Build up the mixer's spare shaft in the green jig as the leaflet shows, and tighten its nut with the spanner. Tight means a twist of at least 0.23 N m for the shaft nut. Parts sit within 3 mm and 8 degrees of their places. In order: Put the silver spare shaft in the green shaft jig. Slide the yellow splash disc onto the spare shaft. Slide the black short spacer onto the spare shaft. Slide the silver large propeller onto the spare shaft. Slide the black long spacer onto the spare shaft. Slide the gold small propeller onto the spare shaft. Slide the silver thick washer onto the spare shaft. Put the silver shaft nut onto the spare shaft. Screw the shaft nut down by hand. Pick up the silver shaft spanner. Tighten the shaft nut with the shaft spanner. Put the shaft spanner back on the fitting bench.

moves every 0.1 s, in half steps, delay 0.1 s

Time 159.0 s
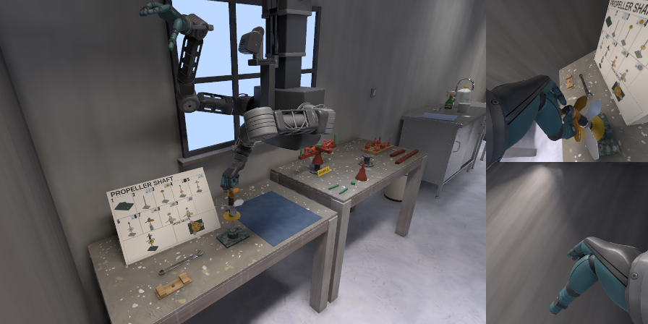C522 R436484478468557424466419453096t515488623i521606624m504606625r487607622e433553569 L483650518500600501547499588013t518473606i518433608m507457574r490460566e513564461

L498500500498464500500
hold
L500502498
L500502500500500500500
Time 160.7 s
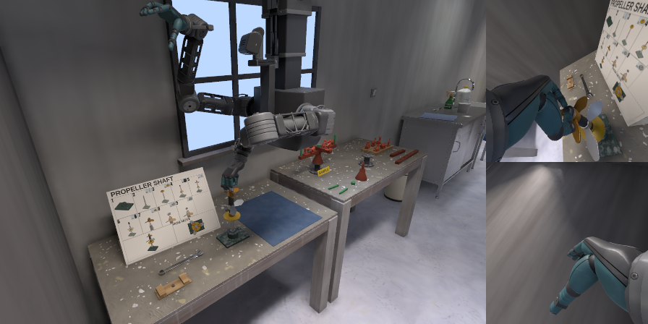C522 R436484478468557424466419453096t515488623i521606624m504606625r487607622e433552570 L483650519500600500583500556005t518468606i518440608m507456570r490460562e520563452

L498500504500602500500m500500497r500500497e564450449
L500500504500602500500m500500497r500499497e561440460
L500502504500602500500
L500502504500602500500m500500497r500499497e539434489
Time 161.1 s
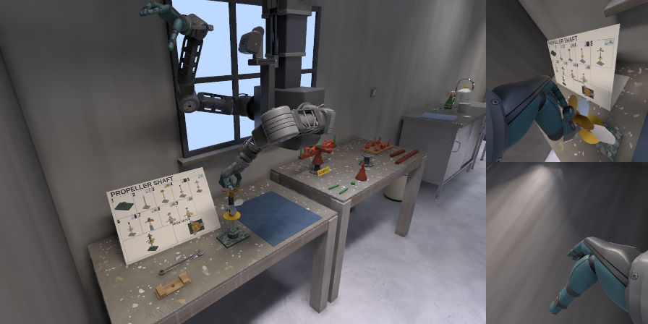C522 R436484478468557424466419453096t515488623i521606624m504606625r487607622e433553570 L483650520500600499600500493005t518468606i518440608m507456567r490459559e532552443

L500502504502602500500
L500502504502602500500e482408553
L498504504502602500500m500499498r500499499
L498504502500600500500
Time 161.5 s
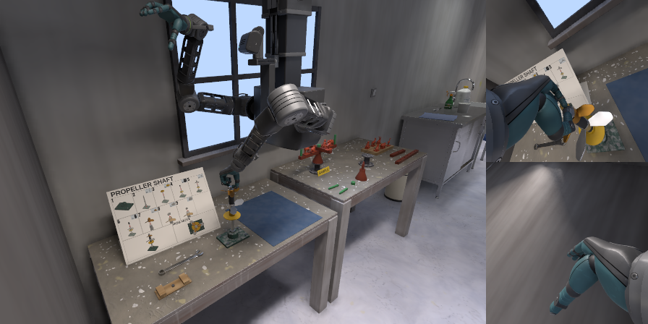C522 R436484478468557424466419453096t515488623i521606624m504606625r487607622e433553570 L482650520499600500567500426005t518468606i518440608m507456564r490458556e530534453

L500502502500600500500e450468577
L500502504500602498500e459508543
L500504504500602498500e465540511
L500504504500600500500e469562492
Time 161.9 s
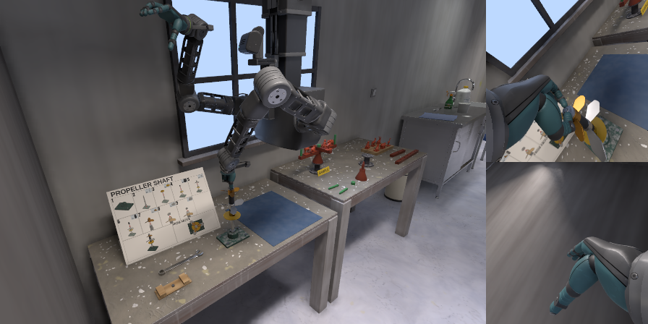C522 R436484478468557424466419453096t515488623i521606624m504606625r487607622e433553570 L483649521500600501488501401005t518468606i518440608m507455563r490457556e521533463

L500504504500600500500e469578486
L500504504498600500500e469586490
L500504502498600502500e470592496
L500504502500602502500e472596502
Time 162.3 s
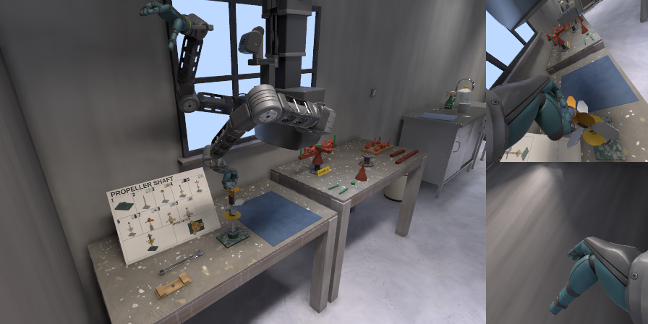C522 R436484478468557424466419453096t515488623i521606624m504606625r487607622e433553570 L483649521500600500429500429005t518468606i518440608m507455563r490457556e515550461

L500504502500600500500e469588518
L498504504500600500500e467554536
L500504504500602502500e473546534
L502504504500602502500e482564521
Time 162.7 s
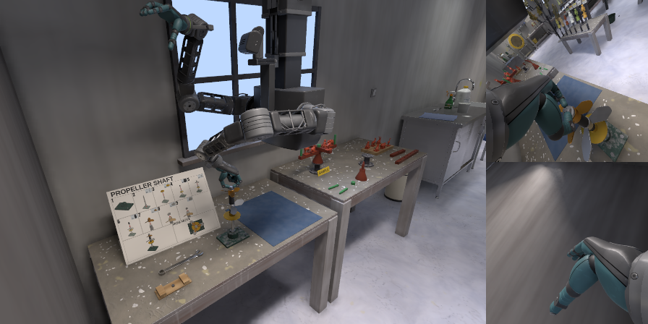C522 R436484478468557424466419453096t515488623i521606624m504606625r487607622e433553570 L483650521500600500400500498005t518468606i518440608m507455563r490457556e510563466

L504504502500600502500e491580513
L502504502500600502500e497576510
L500504502500592502500e499550508
L500502504500556500500
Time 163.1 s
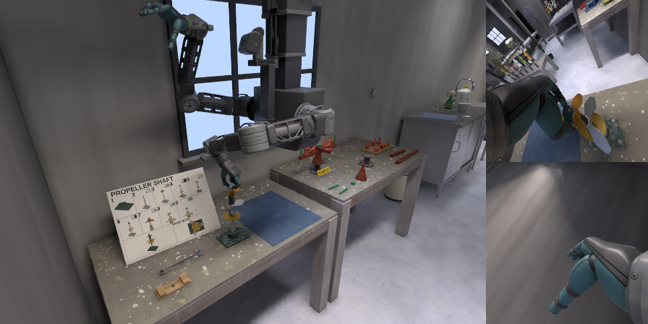C522 R436484478468557424466419453096t515488623i521606624m504606625r487607622e433552570 L484650520500600500425500567005t519468607i518440608m507455563r490457556e509577467

hold
hold
Lt499494497r500499500
Lt499497498i501504498
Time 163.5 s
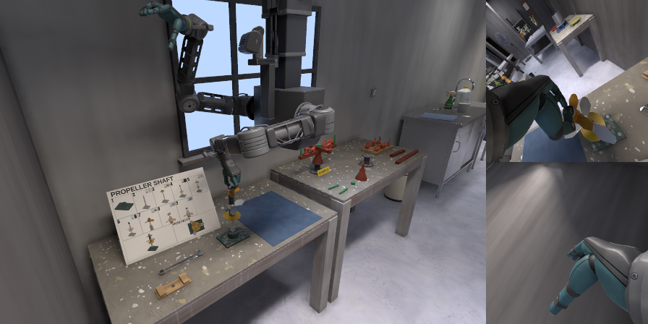C522 R436484478468557424466419453096t515488623i521606624m504606625r487607622e433553570 L484650520500600500437500578005t519468607i518440608m507455563r490457556e509577468

L500500502500498500500t500501500i500499500r500501500
L500502502500490500500t500503501i500498500r500501500
L500502502500476500500t500505501i499495500
L500502502500446500500t499506500i499493500m500501503r500501503e500492498
L500502502500416500500t499503499i499495500m500501507r500501505e503472490
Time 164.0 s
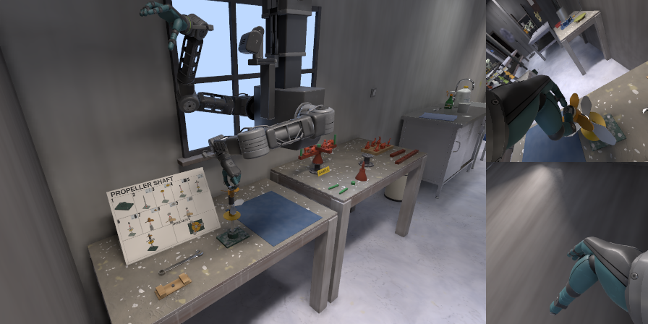C522 R436484478468557424466419453096t515488623i521606624m504606625r487607622e433553570 L484650521500600500427500568011t519471607i518437608m507455563r490458556e509577467

L498500500500402500500t499500499i500498500m500502507r500500506
L498498500502398500500m500500506r500501506
L498500502502398498500m499500505r500501505
L496500500502398498500
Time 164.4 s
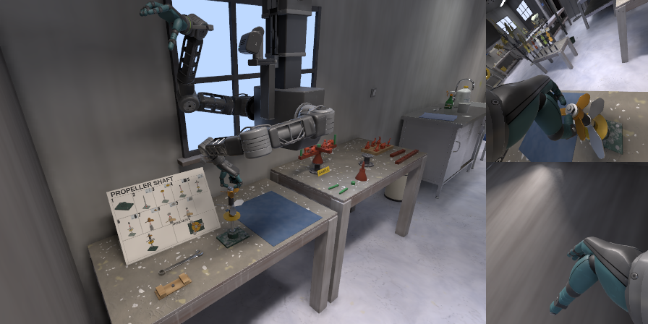C522 R436484478468557424466419453096t515488623i521606624m504606625r487607622e433553570 L483650521499600500400499502013t518473606i517433608m507457571r490459563e514578460

L496500500500400500500e552520442
L498500498500400500500r500500501
L498500498502400500500m500499501
L498500498502400498500
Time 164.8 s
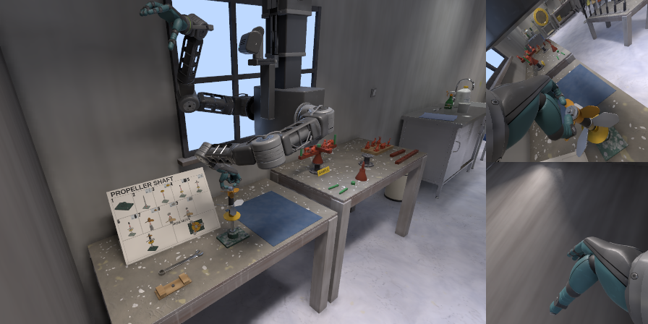C522 R436484478468557424466419453096t515488623i521606624m504606625r487607622e433553570 L483650521500600500426499433013t518473606i517433608m506457573r490460566e526581447

L498500498502400498500
L500498498502406500500
L502498498500442500500
L502500500500480500500
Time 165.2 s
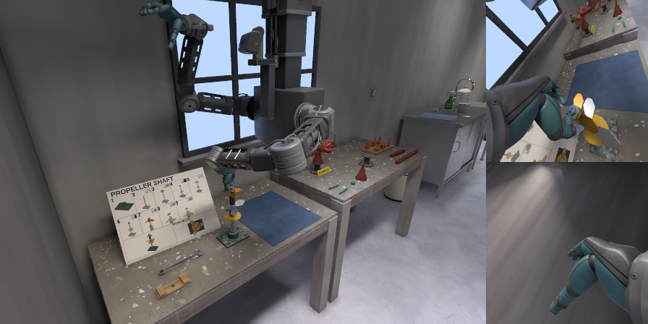C522 R436484478468557424466419453096t515488623i521606624m504606625r487607622e433553570 L482650521500600500486500401013t517473606i518433608m506456574r490460566e539579438

hold
hold
L500500500500500500500
hold
